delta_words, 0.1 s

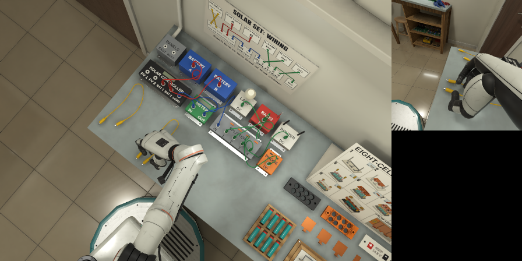R -177 1368 115, -27 93 -26, -67 1 74, 10, tips 24 44 155, 25 89 157, 9 61 105, -14 57 94, -31 56 84. Base. Camera 1404, 1 99 16, 100 -1 0

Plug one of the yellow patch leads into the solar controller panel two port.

R left 24 down 6 near 22 ccw 1 open 1t499499499i500499500m500500500r500500499l500500499 B500500500
